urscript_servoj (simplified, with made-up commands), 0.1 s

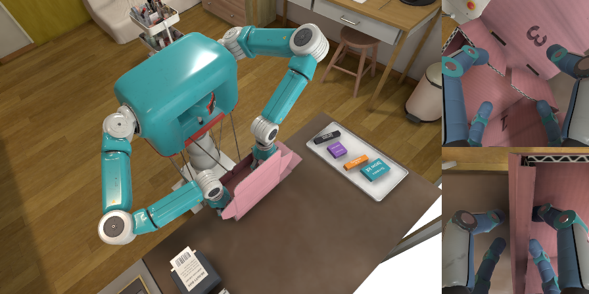R joints 65 51 -68 120 76 -83 37, 376 -153 790, 0 11 -99, 72 68 8, 39, tips 0 -24 124, 28 0 124, 0 28 124, -25 0 124. L joints 111 35 -108 109 103 -56 -5, 386 66 839, 0 -1 -100, 4 100 -1, 86, tips 0 50 123, 45 0 123, 0 -49 123, -46 0 123. Torso joints 362. Base. Camera 741 -309 1739, -49 28 -82, 66 74 -14
right: servoj([1.1291, 0.8880, -1.1849, 2.0890, 1.3235, -1.4413, 0.6385])
right: rq_move(176)
right: set_thumb([0.000, -0.024, 0.124])
right: set_index([0.028, 0.000, 0.124])
right: set_middle([0.000, 0.028, 0.124])
right: set_ring([-0.025, 0.000, 0.124])
left: servoj([1.9432, 0.6129, -1.8784, 1.9096, 1.8042, -0.9727, -0.0789])
left: rq_move(81)
left: set_thumb([0.000, 0.050, 0.123])
left: set_index([0.045, 0.000, 0.123])
left: set_middle([0.000, -0.049, 0.123])
left: set_ring([-0.046, 0.000, 0.123])
set_torso([0.362])
set_base([0.000, 0.000, 0.0000])

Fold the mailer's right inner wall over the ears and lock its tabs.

right: servoj([1.1309, 0.8880, -1.1836, 2.0857, 1.3269, -1.4427, 0.6354])
right: rq_move(183)
right: set_index([0.022, 0.000, 0.122])
right: set_middle([0.000, 0.024, 0.123])
left: servoj([1.9255, 0.5849, -1.8856, 1.8873, 1.7968, -0.9689, -0.0746])
left: set_index([0.061, 0.000, 0.123])
left: set_middle([0.000, -0.050, 0.123])
left: set_ring([-0.059, 0.000, 0.123])
set_base([0.000, 0.000, -0.0005])
